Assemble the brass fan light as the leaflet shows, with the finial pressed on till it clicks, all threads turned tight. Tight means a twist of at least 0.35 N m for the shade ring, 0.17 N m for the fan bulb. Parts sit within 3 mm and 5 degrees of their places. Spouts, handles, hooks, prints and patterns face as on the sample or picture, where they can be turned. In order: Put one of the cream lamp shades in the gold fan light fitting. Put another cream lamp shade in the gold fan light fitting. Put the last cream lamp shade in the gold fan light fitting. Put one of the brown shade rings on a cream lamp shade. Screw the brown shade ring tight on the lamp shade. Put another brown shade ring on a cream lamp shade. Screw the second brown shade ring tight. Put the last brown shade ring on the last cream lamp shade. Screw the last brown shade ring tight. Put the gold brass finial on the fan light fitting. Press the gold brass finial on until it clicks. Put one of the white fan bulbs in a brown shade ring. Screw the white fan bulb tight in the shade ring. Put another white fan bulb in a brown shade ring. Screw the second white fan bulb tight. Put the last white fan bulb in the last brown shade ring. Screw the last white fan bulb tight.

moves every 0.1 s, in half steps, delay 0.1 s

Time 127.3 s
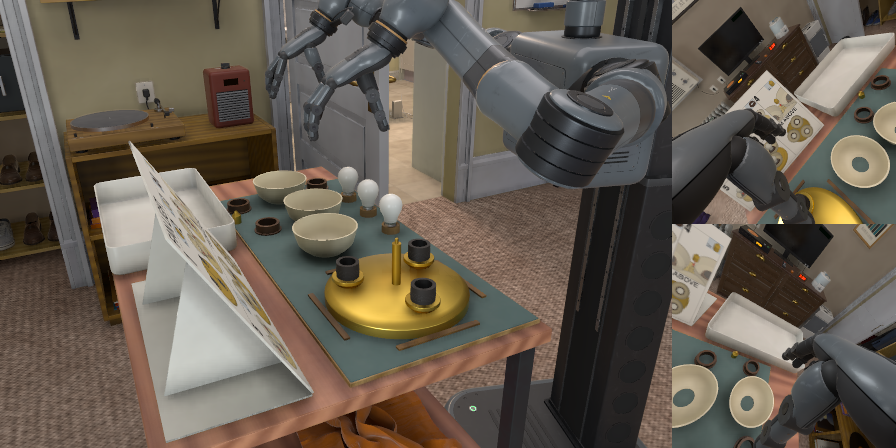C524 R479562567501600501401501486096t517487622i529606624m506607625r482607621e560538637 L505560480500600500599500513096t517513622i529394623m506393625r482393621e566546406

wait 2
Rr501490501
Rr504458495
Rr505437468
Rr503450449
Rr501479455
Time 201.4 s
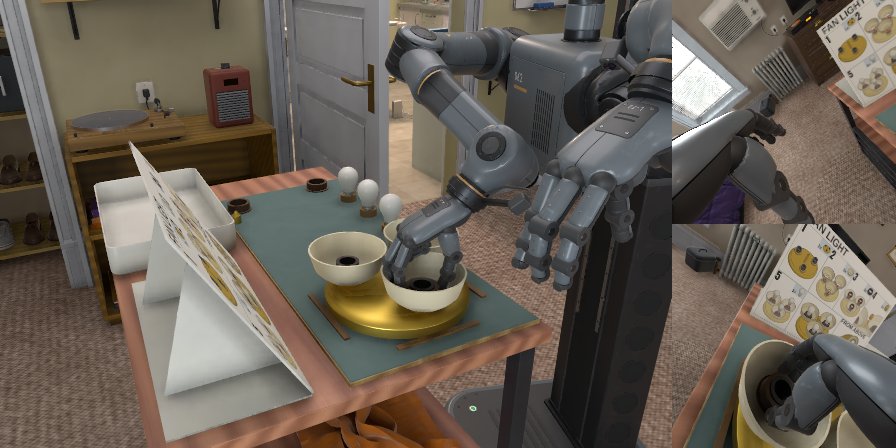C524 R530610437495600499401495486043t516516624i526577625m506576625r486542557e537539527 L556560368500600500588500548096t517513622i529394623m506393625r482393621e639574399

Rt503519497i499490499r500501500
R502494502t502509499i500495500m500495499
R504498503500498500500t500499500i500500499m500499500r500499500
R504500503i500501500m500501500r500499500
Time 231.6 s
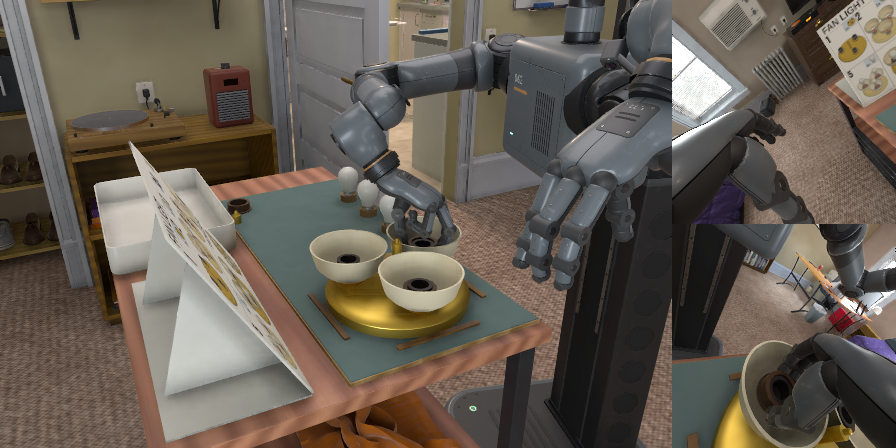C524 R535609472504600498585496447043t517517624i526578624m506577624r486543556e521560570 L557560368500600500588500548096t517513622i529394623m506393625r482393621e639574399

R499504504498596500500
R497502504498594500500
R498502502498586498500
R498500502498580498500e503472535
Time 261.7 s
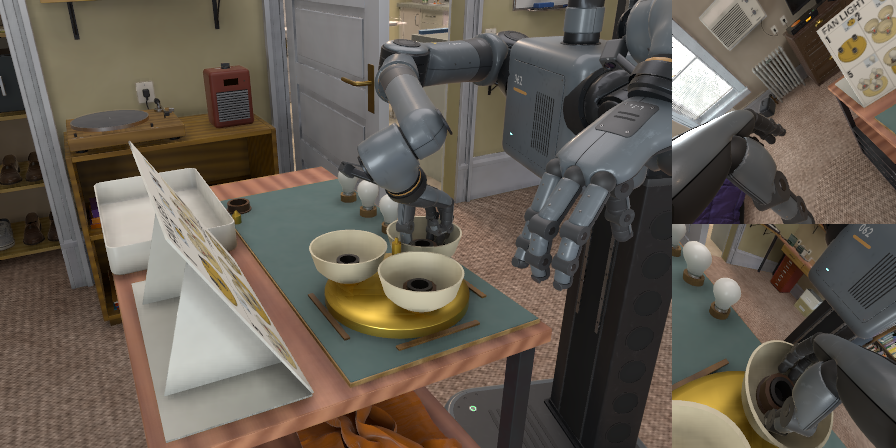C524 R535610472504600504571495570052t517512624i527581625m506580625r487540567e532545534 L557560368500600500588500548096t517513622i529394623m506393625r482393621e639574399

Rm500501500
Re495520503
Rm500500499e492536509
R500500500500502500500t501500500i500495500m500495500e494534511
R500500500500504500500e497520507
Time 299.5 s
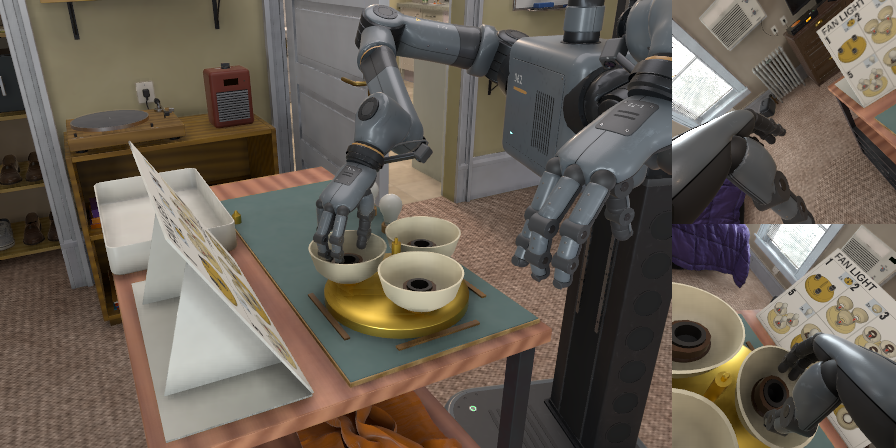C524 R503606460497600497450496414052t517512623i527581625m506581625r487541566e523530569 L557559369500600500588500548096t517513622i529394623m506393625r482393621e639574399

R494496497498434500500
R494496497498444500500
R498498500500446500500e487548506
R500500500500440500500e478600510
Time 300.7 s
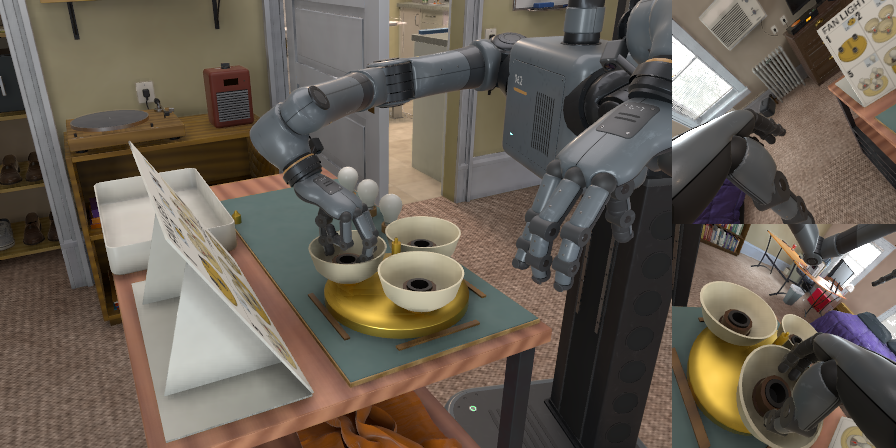C524 R502608459505600497585494448052t517512623i527581625m506581625r487541566e527555542 L557560368500600500588500548096t517513622i529394623m506393625r482393621e639574399

R500516502
R498506502500498500500
hold
hold
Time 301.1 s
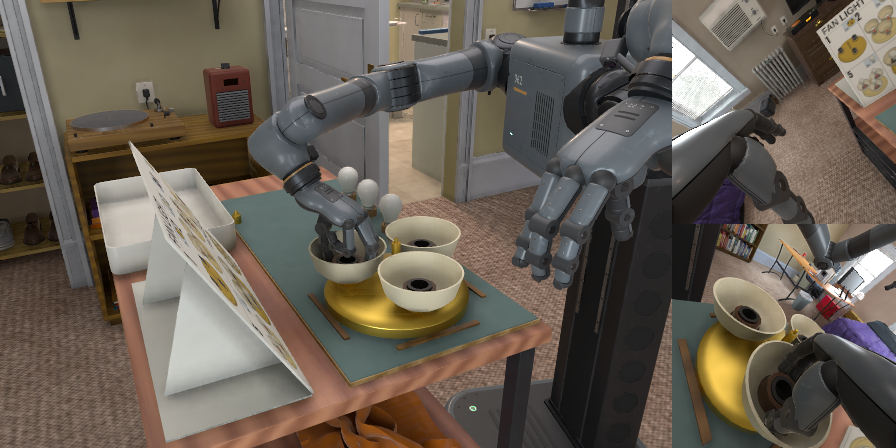C524 R502610460505600497587494450052t517512623i527581625m506581625r487541566e529556540 L557560368500600500588500548096t517513622i529394623m506393625r482393621e639574399

R500500500502502502500t500502500i500498500m500498500
R500500500502504502500t500508500i499493500m500493500
R500500500500508500500t500504500i500496500m500495500
R500500502500512500500t501505500m500498500
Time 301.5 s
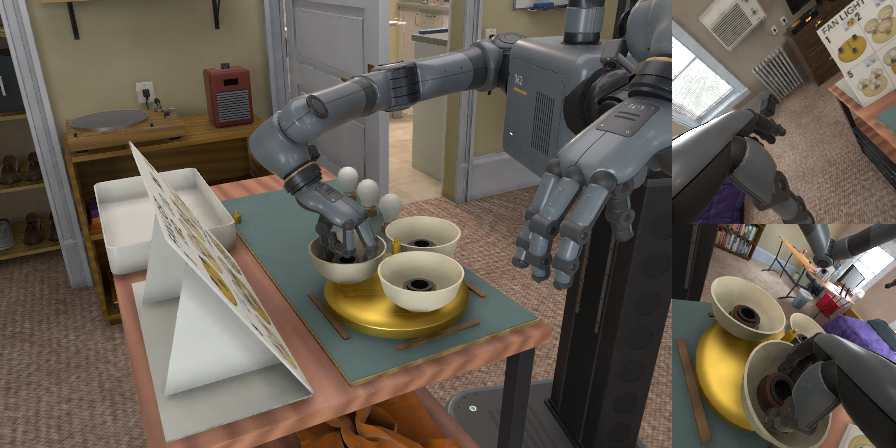C524 R502610460504600497585495448046t516514624i526578625m506577625r487541566e528556541 L557560368500600500588500548096t517513622i529394623m506393625r482393621e639574399

R498500502500528500500t501513498i500496499m500496498r500500497e480498549
R498500502500550500500t502520497i499492499m500492498
R500500502498574500500m500492498r500500497
R502500502498590500500t501520497i499489499m500489498r500500497e475476609
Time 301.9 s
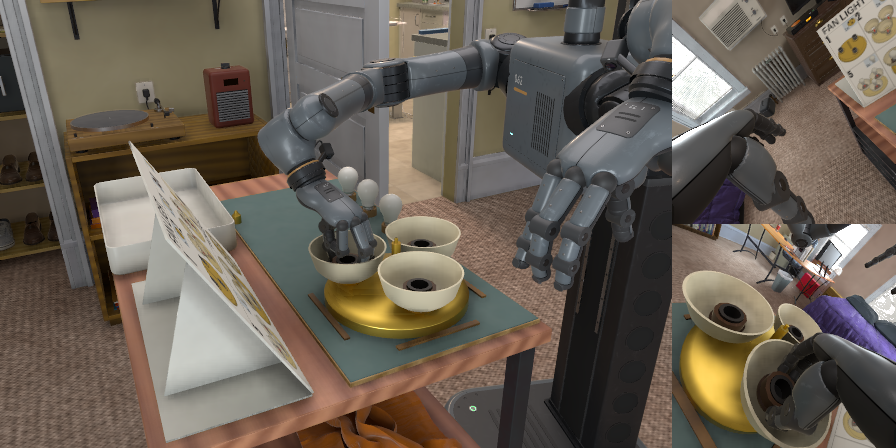C524 R502610460502600497562496422044t517517623i526578625m506578624r487541563e523555556 L557560368500600500588500548096t517513622i529394623m506393625r482393621e639574399

R502500500498588500500e485450585
R500500498498580500500i499488498r500500497e496428554
R500500500498574500500r500500497
R500500500498566500500
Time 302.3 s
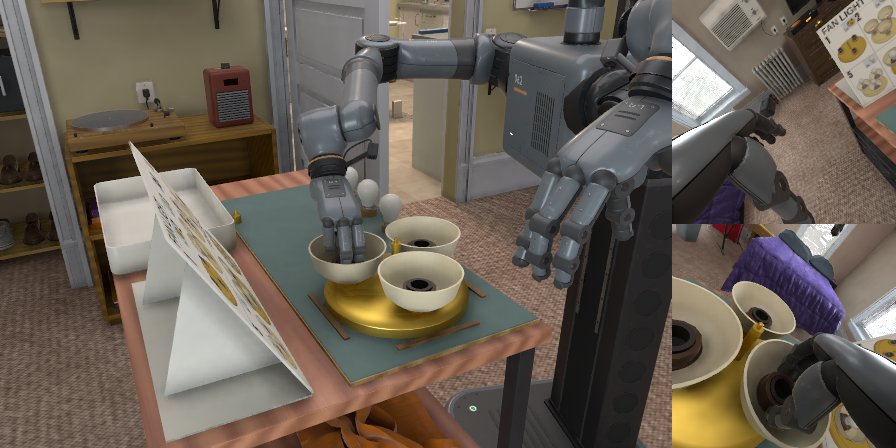C524 R502610460499600495506495400044t516517624i526577625m506577625r487541560e521542569 L557559368500600500588500548096t517513622i529394623m506393625r482393621e639574399

R500500500498560498500t502520496m500490497r500501498e507454507
R500500500498558498500e500498510
R500502500500568498500
R500500500498578500500r500501499
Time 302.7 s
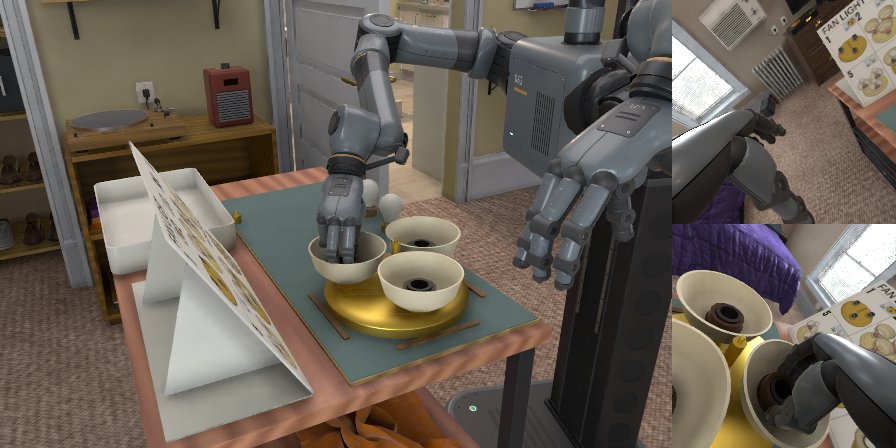C524 R502611460498600496461496408044t516517624i526578625m506577625r487542558e521538571 L557560368500600500588500548096t517513622i529394623m506393625r482393621e639574399

R500500500498586502500
R498500500500596500500e501520455
R498500498500602500500
R498500500500602500500
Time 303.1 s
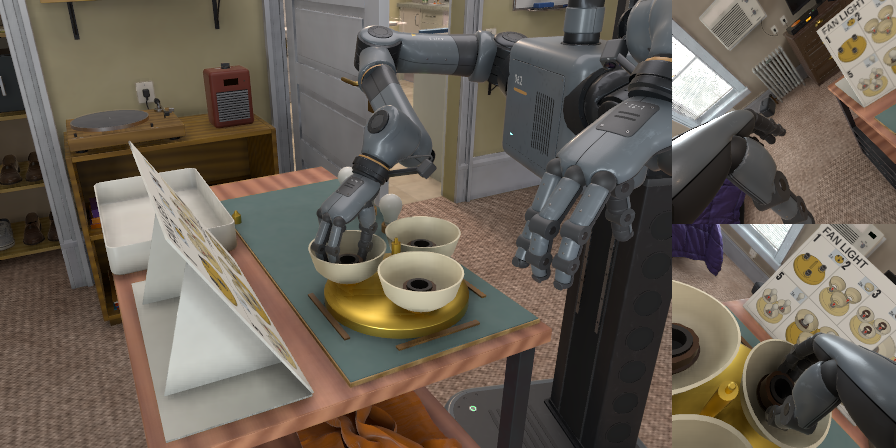C524 R502611460496600498412495453044t517517624i526577624m506577624r486543557e522543562 L557560368500600500588500548096t517513622i529394623m506393625r482393621e639574399

R498500500500602500500e520512410
R496500499500602500500
R496500499500602500500
R498500502502602500500e545508405
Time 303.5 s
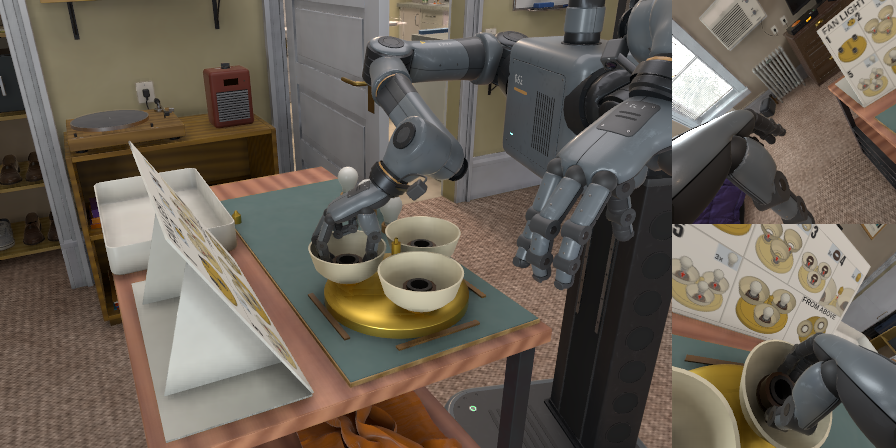C524 R502610459496600501403496526044t516516624i526576624m506576624r486543557e527547543 L557560368500600500588500548096t517513622i529394623m506393625r482393621e639574399

R498500502502590500500i499491499m500492498e553478408
R498500502502568500500e548472430
R500498502500542500500
R500500502500518500500
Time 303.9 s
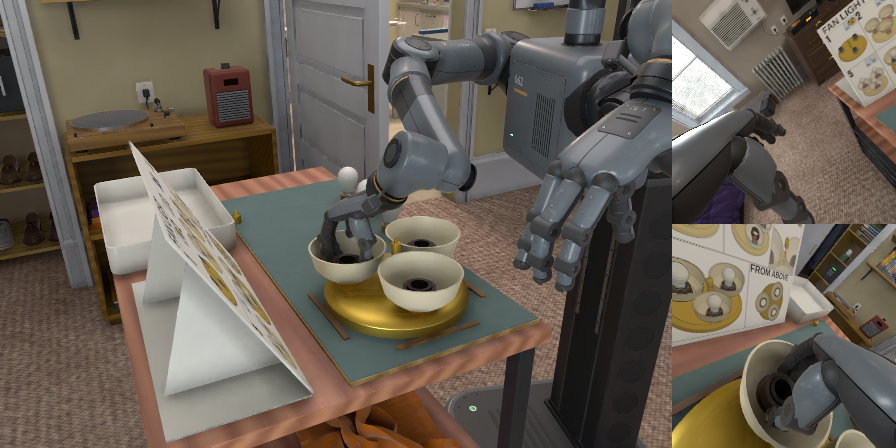C524 R502610459497600504429495570044t516516624i526577625m506576624r486543557e536544528 L557560368500600500588500548096t517513622i529394623m506393625r482393621e639575399

hold
hold
hold
R498498502t501512498i500495499m500495499
R498498502500498500500t500501500i500499500m500499500
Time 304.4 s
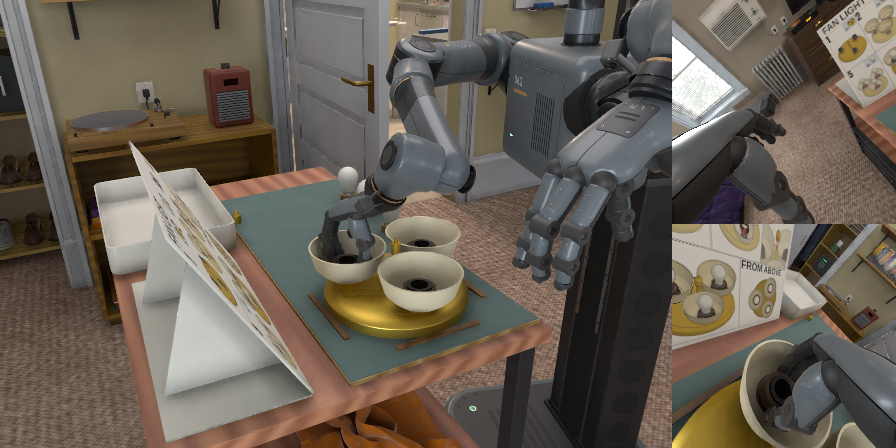C524 R502610459497600504430495572044t516515624i526577625m506576624r486543557e537545527 L557560368500600500588500548096t517513622i529394623m506393625r482393621e639575399

Rt500499500i500501500m500501500
R500494502500496500500t500499500i500502500m500502500
R500488502500490500500t500499500i500503500m500503500
R500484502500480500500t500499500i500503500m500503500
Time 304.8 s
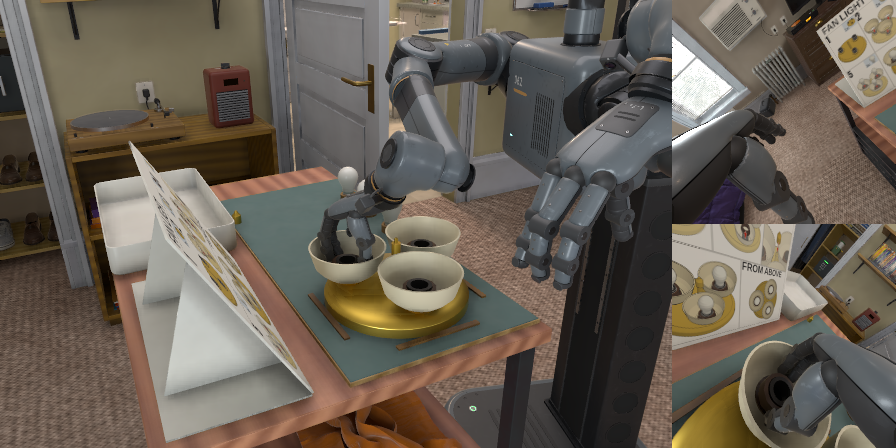C524 R502609460496600504428495569049t516512624i526579625m506578624r486543557e536543528 L557560368500600500588500548096t517513622i529394623m506393625r482393621e639575399

R500482500500458500500t500499500
R500482500500434500500r500499501e468460559
R502490502500412500500m500501500r500499504e462456578
R502496502498398500500t500501500r500498506e461462594
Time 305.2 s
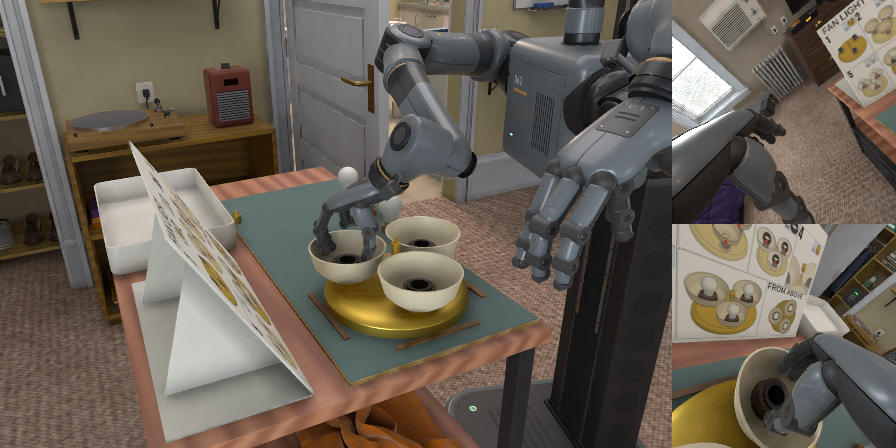C524 R502606460495600502405494531052t516512624i527580625m506580624r487542558e530536539 L557560368500600500588500548096t517513622i529394623m506393625r482393621e639574399

R502500502498392500500r500498506
R502500502500392500500r500499505
R502502502500392500500e479494596
R500502502498392500500r500500502
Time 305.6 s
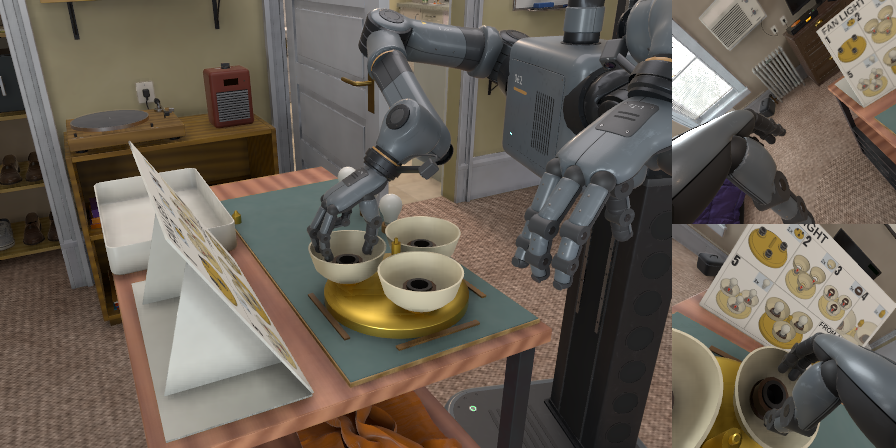C524 R502606460495600499412495453052t516512624i527581625m506581624r487540565e524533560 L557560368500600500588500548096t517513622i529394623m506393625r482393621e639574399

R500500502498398500500e493494566
R500502502500404498500e503474535
R498498500498418500500e511458506
R494498499498434500500
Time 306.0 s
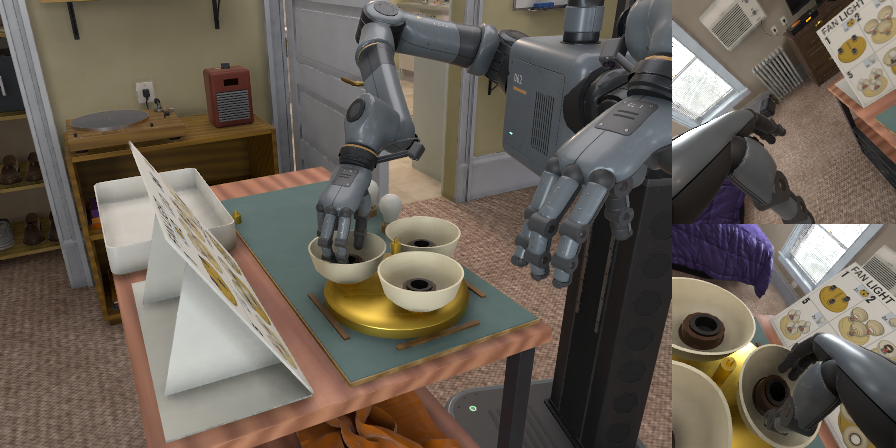C524 R503607460498600496463496407052t516512624i527581625m506581624r487540566e524528569 L557560369500600500588500548096t517513622i529394623m506393625r482393621e639574399

R494498497498444500500e501500496
R496498497500446500500e484556509
R498500500500440500500e477602514
R498500502500430500500e482628499
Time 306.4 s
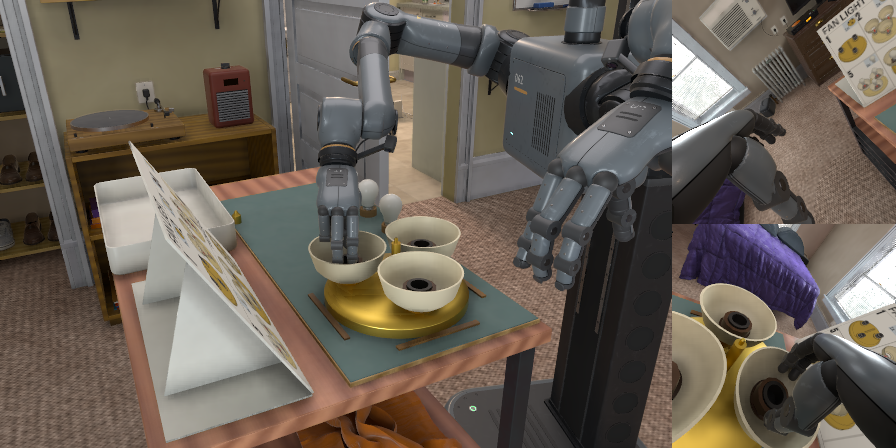C524 R502606459500600495504495400052t516512624i527581625m506581624r487540566e522537569 L557559368500600500588500548096t517513622i529394623m506393625r482393621e639574399

R498500502500422500500e494616470 Le500502500
R498500502502414500500
R500500500502404502500
R502504498500410502500e527506385
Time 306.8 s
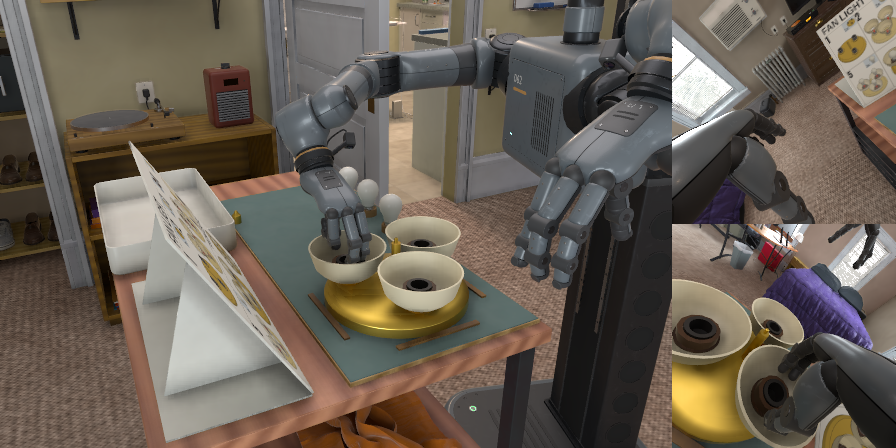C524 R502606460503600496562495422052t516512624i527581625m506581624r487540566e522555557 L557559368500600500588500548096t517513622i529394623m506393625r482393621e639574399

R500512498500428500500
R500516500502454502500
R502522500502478502500
R500516502
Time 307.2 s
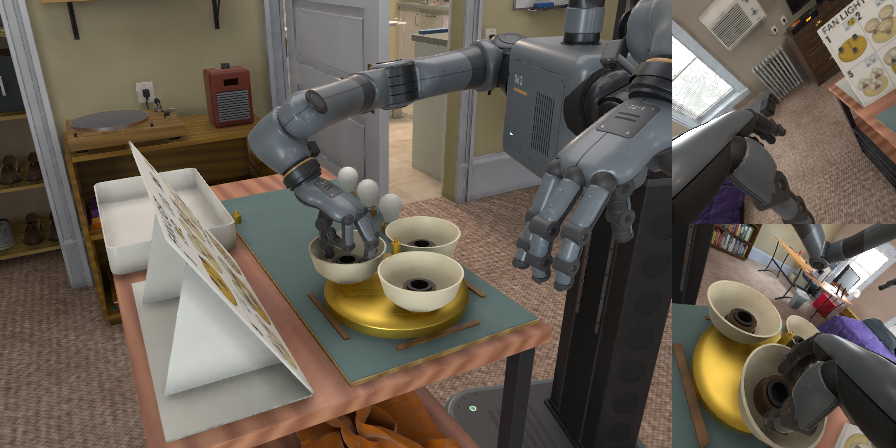C524 R502609459505600497586494450052t516512624i527581625m506581624r487540566e528555541 L557560368500600500588500548096t517513622i529394623m506393625r482393621e639574399

R498508502
hold
hold
Rt500501500i500499500m500499500
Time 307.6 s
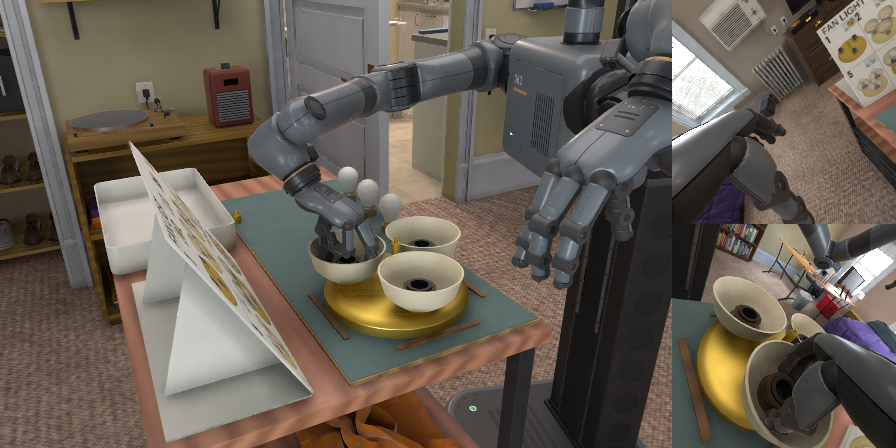C524 R502610460504600497586495450051t516512624i527581625m506581624r487540566e528556540 L557560368500600500588500548096t517513622i529394623m506393625r482393621e639574399

R500498500500504500500t500507500i499493500m500493500
R500500500500508500500m500493500
R500500502500512500500t501505500i500498500m500499500
R498500502500528500500t502512498i500497499m500497498r500501498
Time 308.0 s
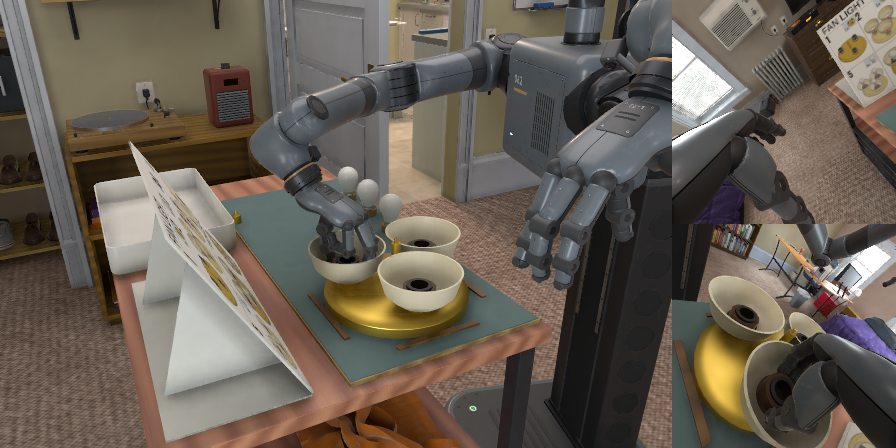C524 R502610460504600497584495445046t516515624i526577625m506578625r487540566e527556543 L557560368500600500588500548096t517513622i529394623m506393625r482393621e639574399

R498500502500550500500t502519497i499493499m500493498r500500497e471498576
R500500502500574500500i499491499m500492498r500500497
R500500502500590500500t501519496i499488498m500489498r500500497e475470607
R502500500498588500500r500500497
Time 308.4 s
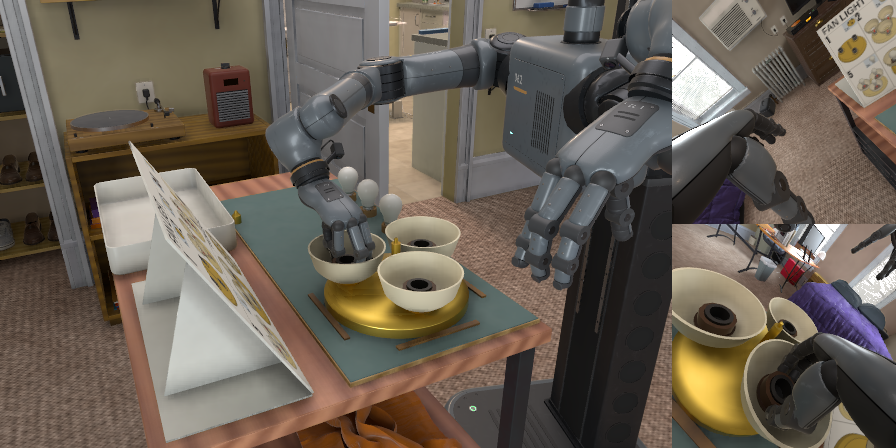C524 R502611460502600497547496412044t517518624i526578625m506578624r487540563e521554562 L557560369500600500588500548096t517513622i529394623m506393625r482393621e639574399

R500500500498580500500r500500497e495426556
R500500500498574500500r500500497
R500500502498566500500
R500500502500560500500i499489499m500491498r500501498e506458509
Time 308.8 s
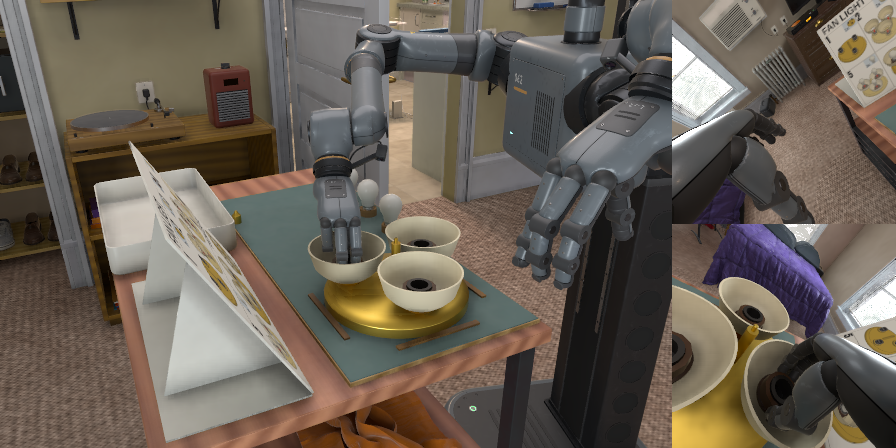C524 R502611460499600495494495400043t516517623i526577624m506577624r487540559e522537569 L557560368500600500588500548096t517513622i529394623m506393625r482393621e639574399

R500500502500558500500e500500510
R500500502500568500500
R500500500498578500500r500501499
R498500500498588500500
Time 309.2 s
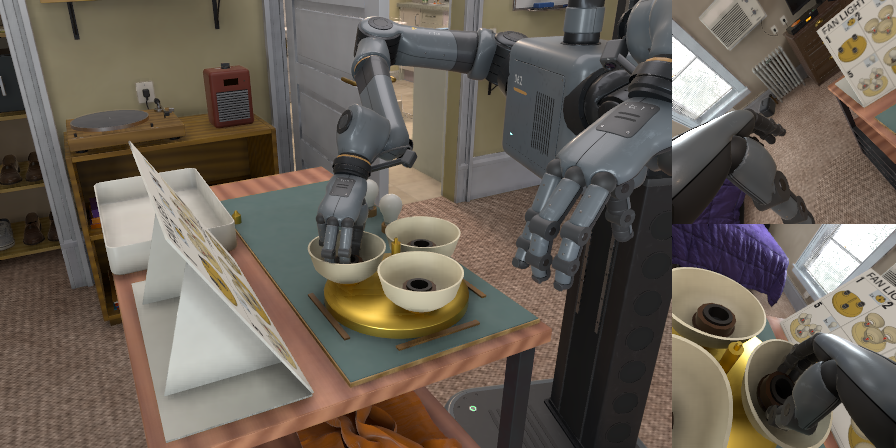C524 R502611460497600496448495415043t516518623i526578625m506577625r487541558e521540570 L557560368500600500588500548096t517513622i529394623m506393625r482393621e639574399

R498500500500596500500e501520453
R498500500500600500500
R498500500500602500500e512512419
R496500499500602498500
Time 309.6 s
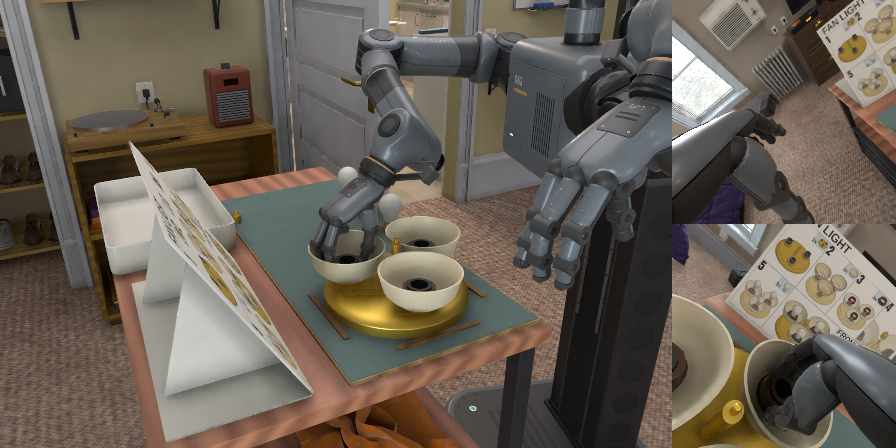C524 R502611460495600498405495470043t517517623i526577625m506577624r487542557e522544557 L557559368500600500588500548096t517513622i529394623m506393625r482393621e639574399

R496500499500602500500e527518405
R498500502500602500500
R498502502502602498500e546506401 Le502498498
R498500502502590498500e553480408
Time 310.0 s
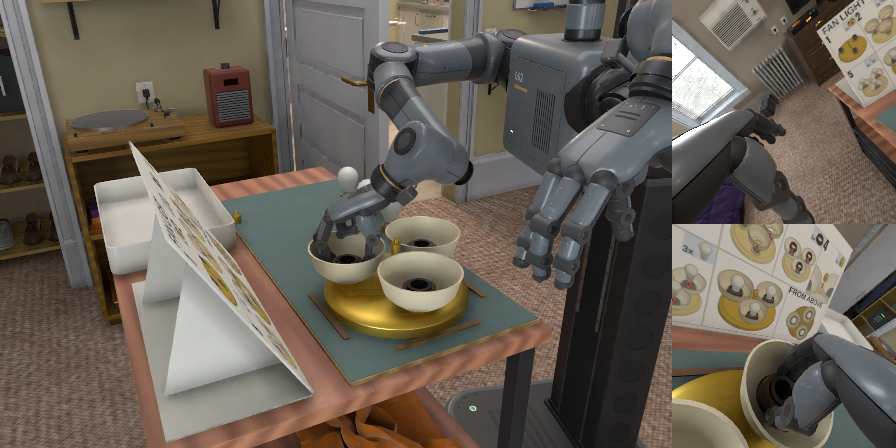C524 R502611459496600502410495544043t516516623i526576625m506576624r487542557e530547537 L557560368500600500588500548096t517513622i529394623m506393625r482393621e639574399

R500500502502566500500e546476432
R500500502500542500500
hold
R500500502500504500500
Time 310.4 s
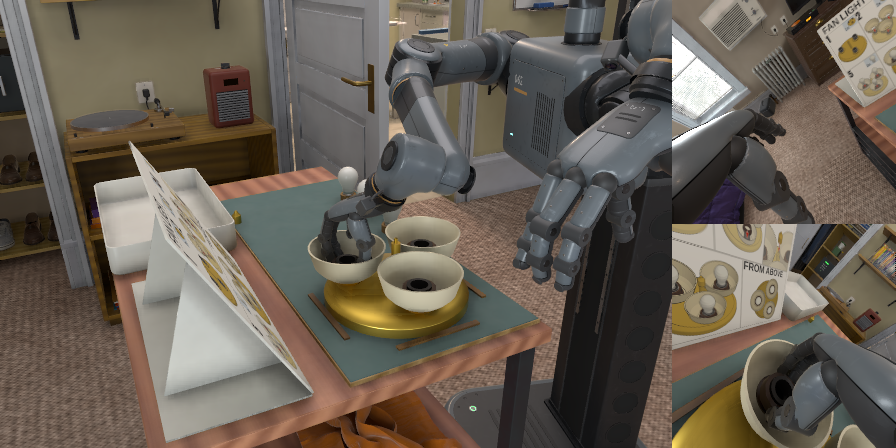C524 R502611459496600504430495572043t516516623i526576625m506576624r487542557e536545527 L557560368500600500588500548096t517513622i529394623m506393625r482393621e639574399

hold
hold
Rt501512499i500495499m500496499
R500498502500496500500t500501500i500499500m500499500
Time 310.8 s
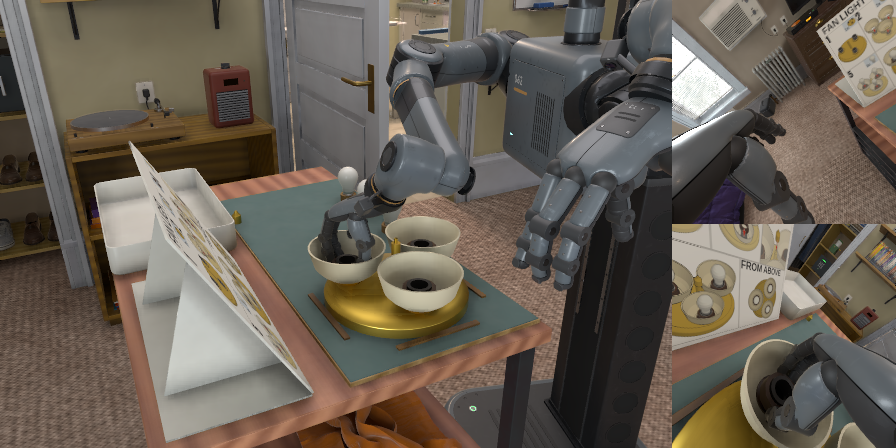C524 R502610459496600504431494572044t516516623i526576625m506576624r487542557e537545527 L557560368500600500588500548096t517513622i529394623m506393625r482393621e639574399

Rt500499500i500501500m500501500
R500496502500496500500t500499500i500502500m500502500
R500488500500490500500t500499500i500502500m500502500
R500482500498480500500t500498500i500503500m500503500e488474520
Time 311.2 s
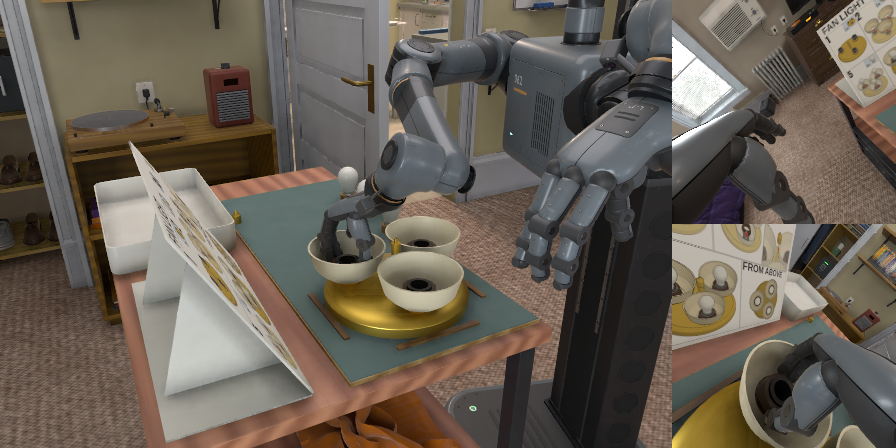C524 R502609459496600504428494569049t517513624i526578625m506578624r487542557e536544528 L557560368500600500588500548096t517513622i529394623m506393625r482393621e639574399

R500480502498458500500
R500482502500436500500t500499500i500502500m500502500r500499503
R502490502500414500500r500499505
R502496502500398500500t500501500r500498506e462466592
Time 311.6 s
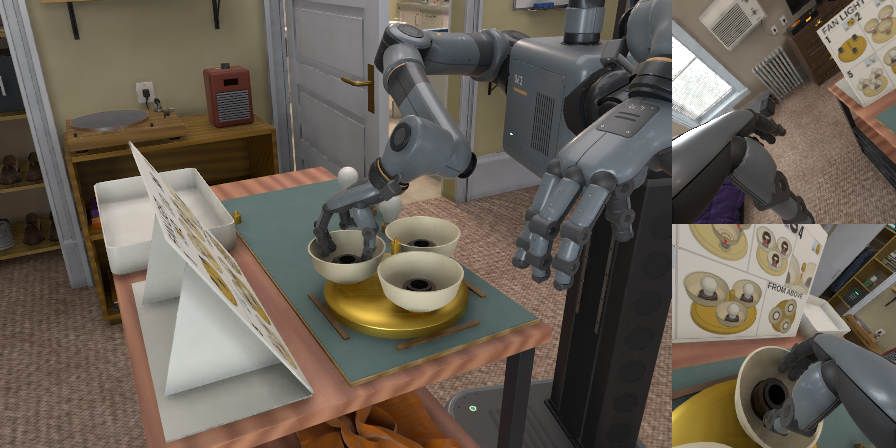C524 R502606459495600502405495531052t517512624i527581625m506580624r487541560e529537540 L557560368500600500588500548096t517513622i529394623m506393625r482393621e639574399

R502500502500392500500r500499506
R502500502500390500500e472482601
R500502502500390500500r500500503
R500500502498392500500e487494587
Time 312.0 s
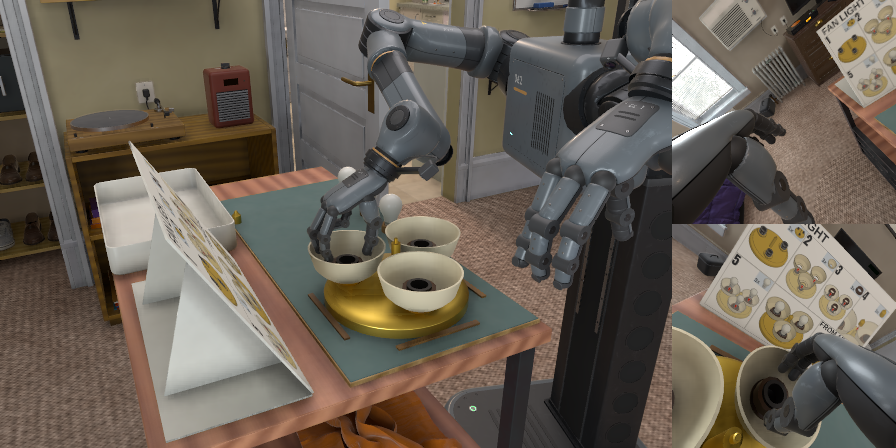C524 R502606460495600499412495453052t517512624i527581625m506581624r487540566e523533560 L557559368500600500588500548096t517513622i529394623m506393625r482393621e639574399

R500500502498398500500
R500500502500404498500e504474533
R498500500500418498500e511458506
R494496497498436500500
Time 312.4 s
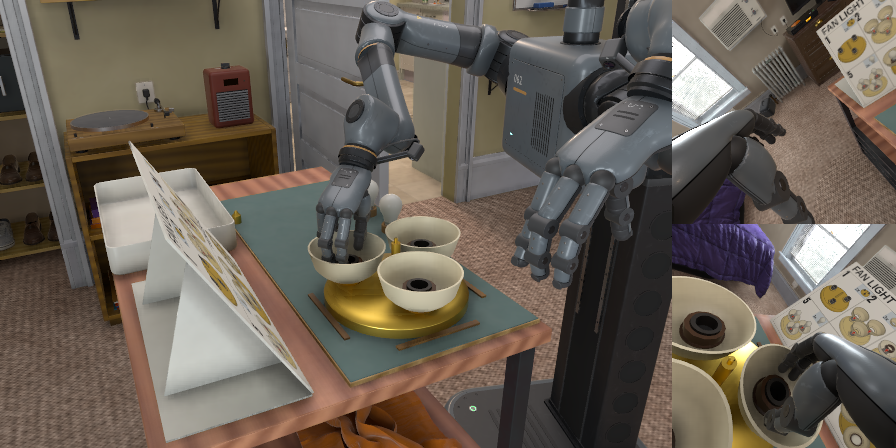C524 R502607460498600497463496407052t517512624i527581625m506581624r487540567e524528568 L557559369500600500588500548096t517513622i529394623m506393625r482393621e639574399

R496498497498446500500
R496500499498448500500e486548508
R498500500500442500500e477598512
R498500502500432500500e480626498
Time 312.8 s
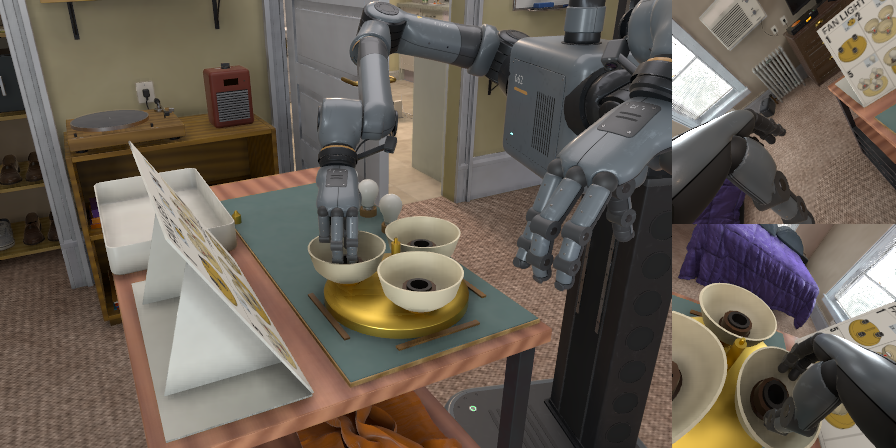C524 R502606459500600495503495400052t517512624i527581625m506581624r487540567e522537569 L557560368500600500588500548096t517513622i529394623m506393625r482393621e639574399

R498500502500424500500e493618474 Le502500500
R498500502500414502500
R498500500500402502500
R500504498500408500500e529506383
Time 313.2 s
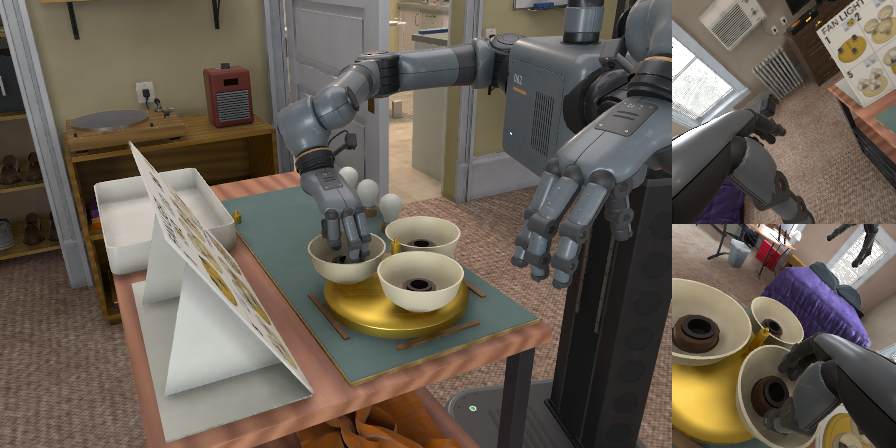C524 R501606460503600496561495421052t517512624i527581625m506581624r487540567e522555557 L557559368500600500588500548096t517513622i529394623m506393625r482393621e640574399

R503512496502426500500
R500516498502452502500
R500520502502476502500
R497516504
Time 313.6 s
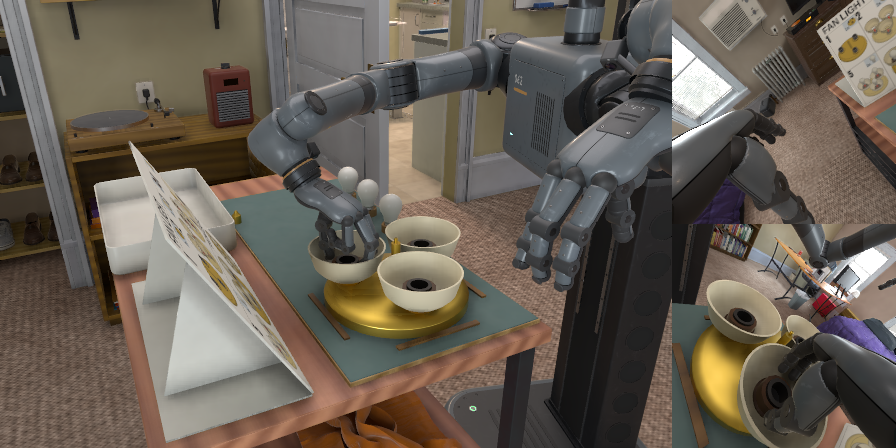C524 R502610459505600497586494450052t517512624i527581625m506581624r487540567e529555540 L557560368500600500588500548096t517513622i529394623m506393625r482393621e640574399

R500508502
hold
hold
Ri500499500
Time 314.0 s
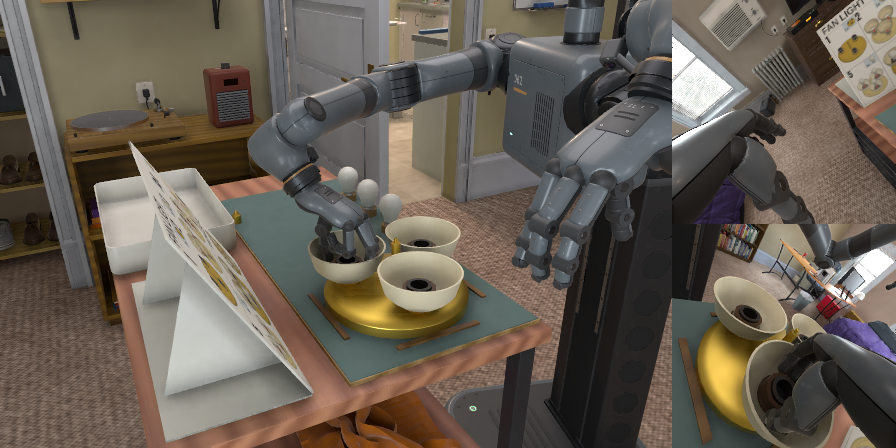C524 R502611460505600497587495450051t517513624i527581625m506581624r487540567e529556540 L557560368500600500588500548096t517513622i529394623m506393625r482393621e640574399

R498500500500502500500t500505500i500495500m500495500
R498500500500504500500
R500500500500506500500t500505500i500495500m500495500
R500500502500512502500t501507499m500497499
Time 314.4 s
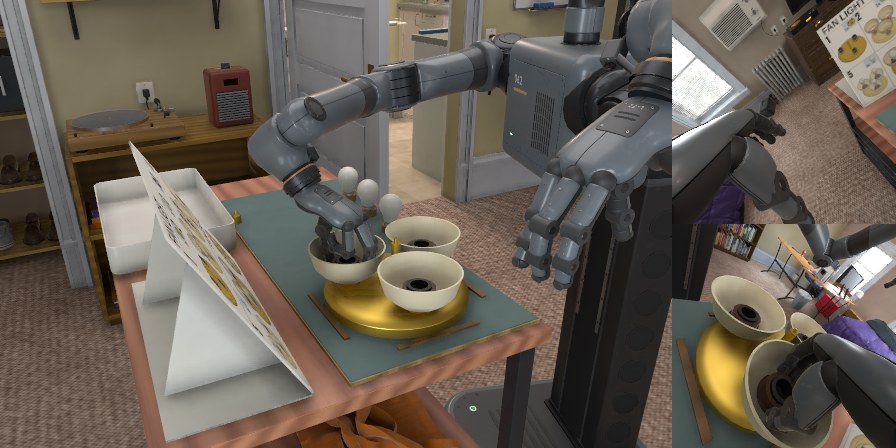C524 R502611460505600497585495448046t516515624i526578625m506578625r487540567e528556541 L557560368500600500588500548096t517513622i529394623m506393625r482393621e640574399

R498502502500530502500t502523495i499489498m500490497r500500498
R498504502500546500500t504538489i499482496m500483495r500500497e473498574
R500504502500554500500t504540487i498479495m500481494r500500497
R500504500500558500500t504541486i498477494m500479493r500500497
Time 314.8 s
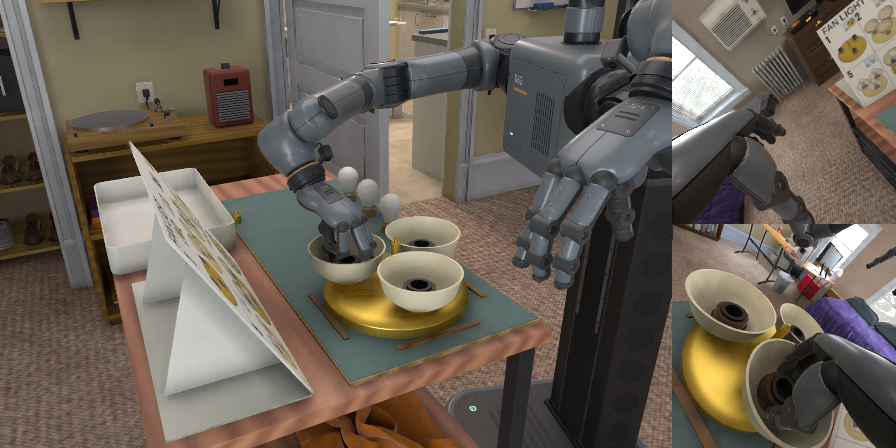C524 R502611460503600497567496426043t516518623i526577625m506577624r487540564e523556554 L557559369500600500588500548096t517513622i529394623m506393625r482393621e640574399

R500506500498562498500r500500497
R500506500498562498500i498478495r500500497
R498506500498556500500t507541486r500500497e492466549
R496506499500548500500
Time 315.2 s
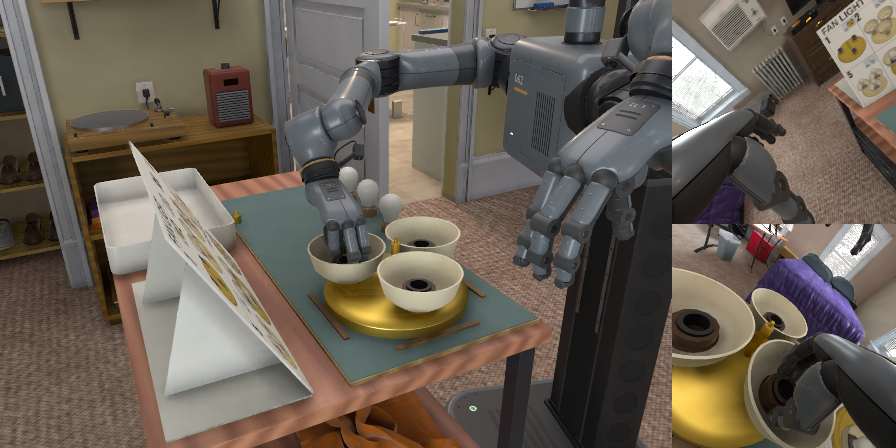C524 R503611460501600495530495405042t511517623i526575624m506577624r487540560e521551567 L557559369500600500588500548096t517513622i529394623m506393625r482393621e640574399

R496506499500540500500t512541486r500501498
R494506499498532500500
R492504498498520500500t516541486i498481495m500478493r500501498
R492504500
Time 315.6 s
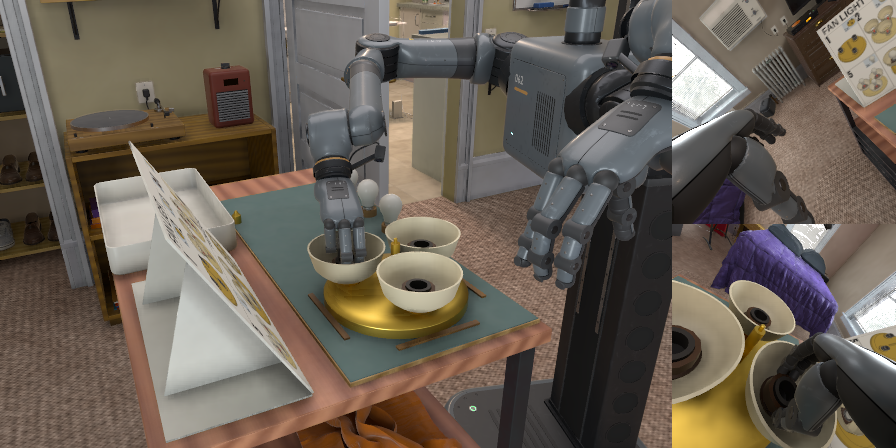C524 R503611460500600494510494401042t508517623i526574624m506577624r487541558e521546570 L557559368500600500588500548096t517513622i529394623m506393625r482393621e640574399

hold
Rt518542485r500501499
hold
R490506500500512500500
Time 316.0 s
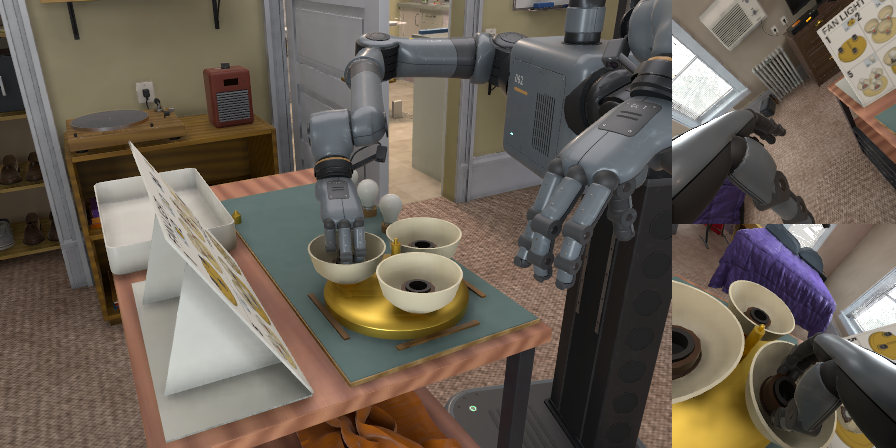C524 R503611460500600494510494401042t510518623i526575624m506578624r487542556e521546570 L557559368500600500588500548096t517513622i529394623m506393625r482393621e640574399

R492506500500518500500t517542485r500501500
R490504500500520500500
R490504500500520498500e502478500
Rt517542485 Le494502499
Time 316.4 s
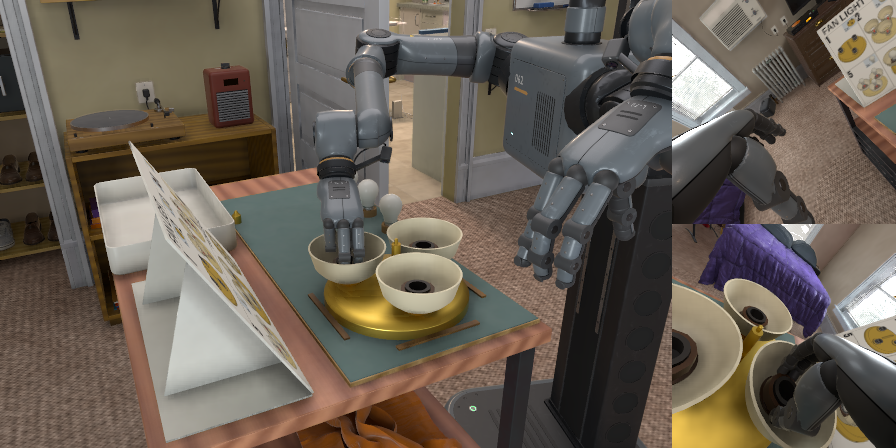C524 R504611460500600494501494400042t512518623i526574624m506578624r486543556e521543570 L557559368500600500588500548096t517513622i529394623m506393625r482393621e640574399

R487504502500510500500
hold
Rt517542485
Rt514533491i498486497m499483495
R487502502t505511499i499495499m500494499
R487500502502504500500t499500500i500501500m500501500
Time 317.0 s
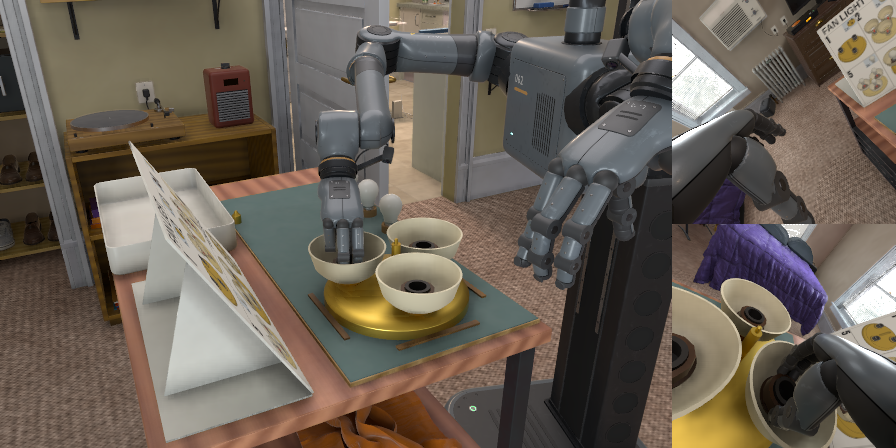C524 R504611460500600494501494400042t513517623i526574624m506578624r486543556e521542571 L557559368500600500588500548096t517513622i529394623m506393625r482393621e639574399

R487496502502502500500t499499500i500501500m500501500
R489492502500502500500t500499500i500502500m500501500
R491474502t500498500i500501500m500502500
R493452503t501494499i500504500m500505500r500499502
